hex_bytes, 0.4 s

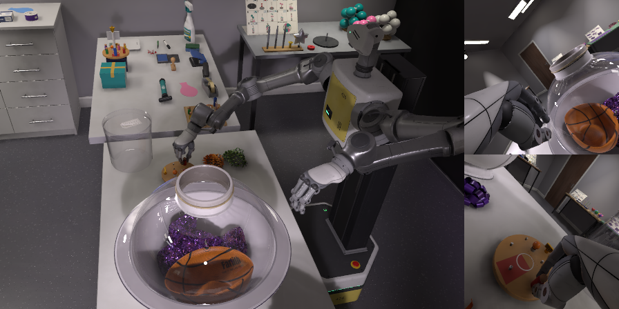R -156 1177 1430, -3 100 -5, -75 -6 -66, 2, tips 16 36 133, 17 61 135, 7 48 68, -11 47 60. L 227 807 810, -35 91 -23, 76 42 49, 8, tips 17 -38 134, 25 -62 136, 7 -63 135, -12 -64 131. Base. Camera 1204, 3 62 78, 100 -5 0

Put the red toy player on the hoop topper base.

80381571E800800800FFF7FF8017F48008008008008008008008008008097F480D800800800EBC800800800800800800800800800800800800800800800
